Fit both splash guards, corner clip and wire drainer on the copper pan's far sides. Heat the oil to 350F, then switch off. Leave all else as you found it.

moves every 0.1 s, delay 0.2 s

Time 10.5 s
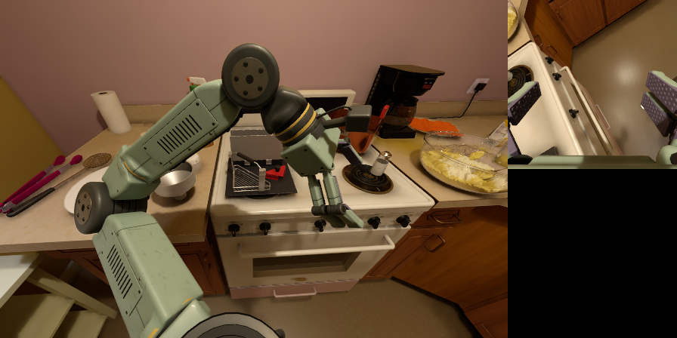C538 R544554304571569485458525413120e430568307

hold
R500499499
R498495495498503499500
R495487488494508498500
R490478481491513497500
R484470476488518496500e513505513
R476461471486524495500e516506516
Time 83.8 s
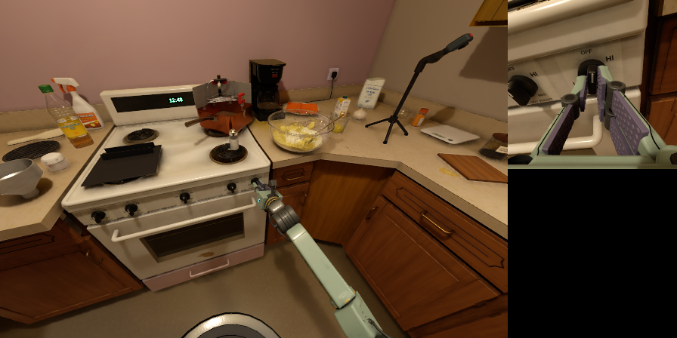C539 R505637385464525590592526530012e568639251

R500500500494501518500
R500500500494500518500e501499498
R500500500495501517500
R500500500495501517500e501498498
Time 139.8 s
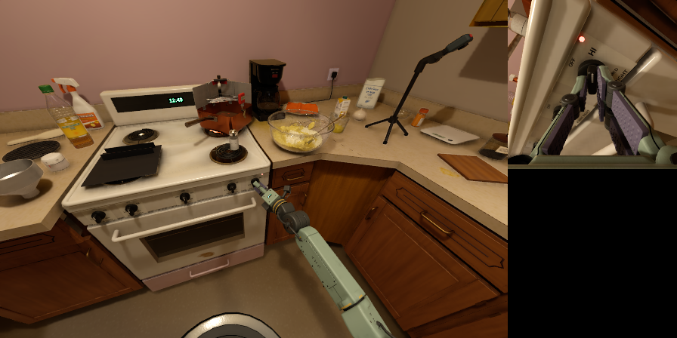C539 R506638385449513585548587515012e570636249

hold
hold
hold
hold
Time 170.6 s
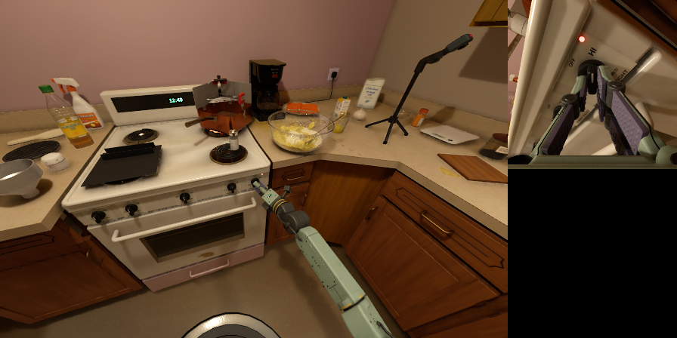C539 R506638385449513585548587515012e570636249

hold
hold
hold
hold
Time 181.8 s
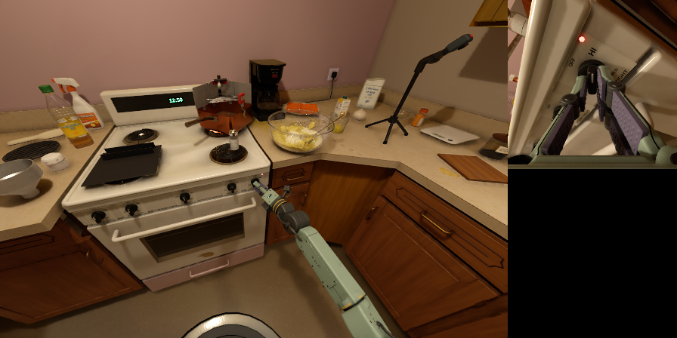C539 R506638385449513585548587515012e570636249

hold
hold
hold
hold
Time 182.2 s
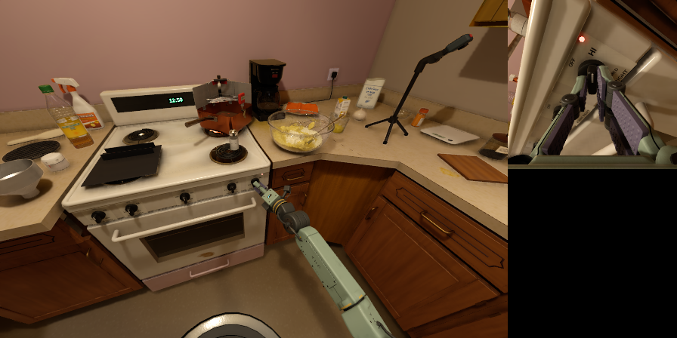C539 R506638385449513585548587515012e570636249

hold
hold
hold
hold
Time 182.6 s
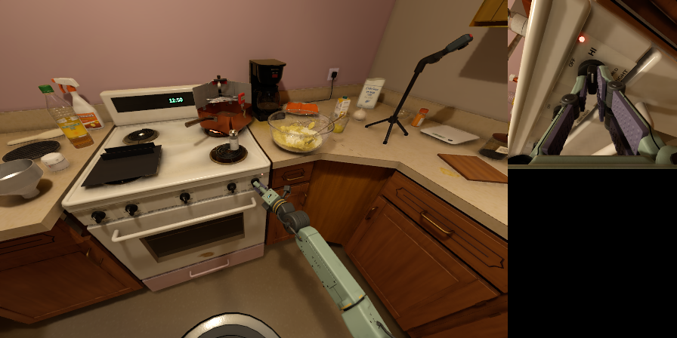C539 R506638385449513585548587515012e570636249

hold
hold
hold
hold
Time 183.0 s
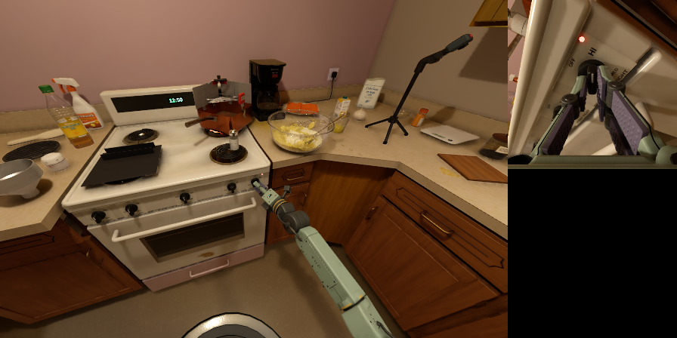C539 R506638385449513585548587515012e570636249

hold
hold
hold
hold
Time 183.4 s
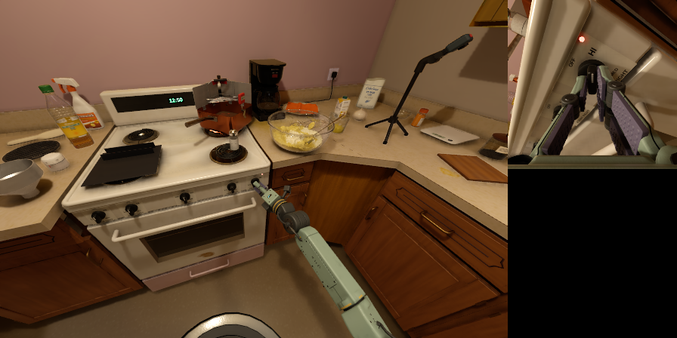C539 R506638385449513585548587515012e570636249

hold
hold
hold
hold
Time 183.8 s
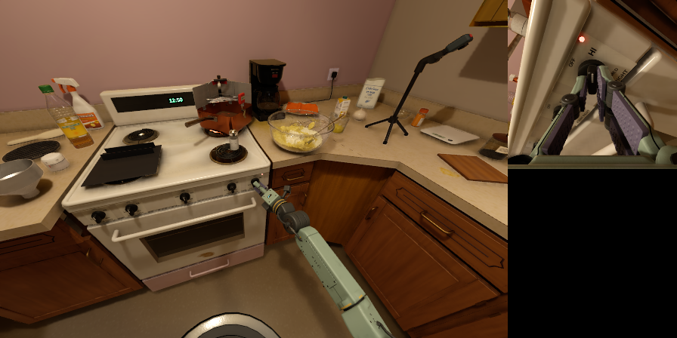C539 R506638385449513585548587515012e570636249

hold
hold
hold
hold
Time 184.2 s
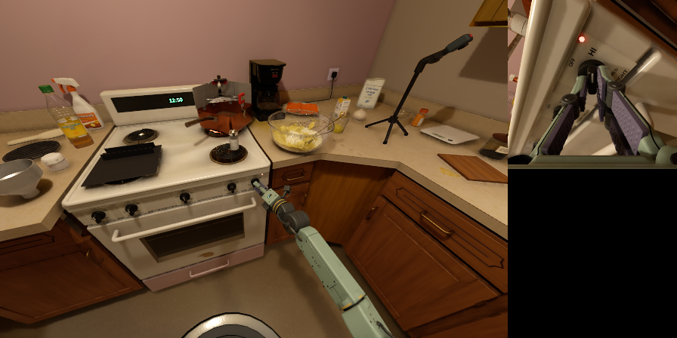C539 R506638385449513585548587515012e570636249

hold
hold
hold
hold
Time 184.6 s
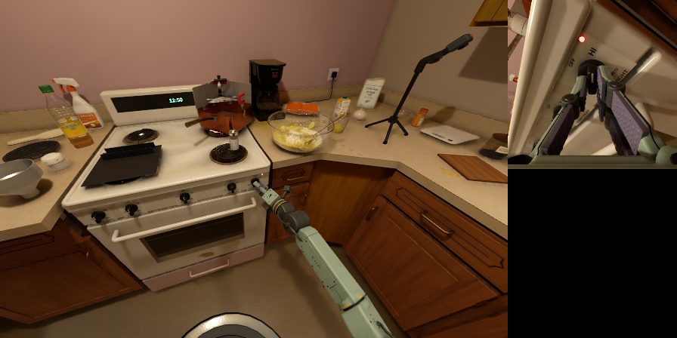C539 R506638385449513585548587515012e570636249

hold
hold
hold
hold
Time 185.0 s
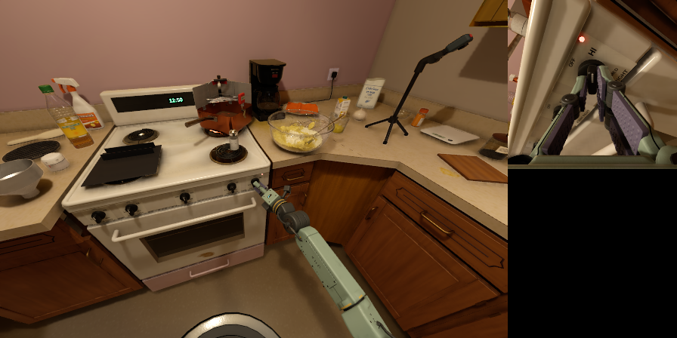C539 R506638385449513585548587515012e570636249

hold
hold
hold
hold
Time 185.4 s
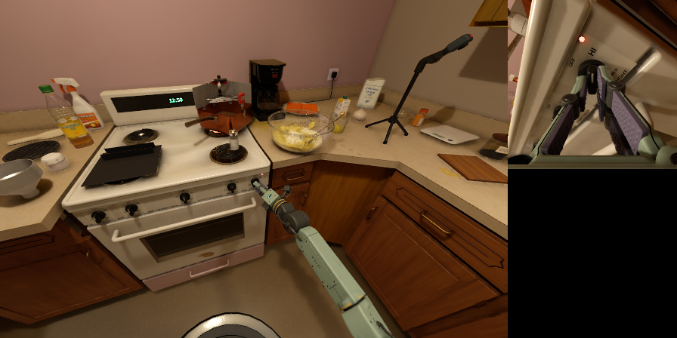C539 R506638385449513585548587515012e570636249

hold
hold
hold
hold
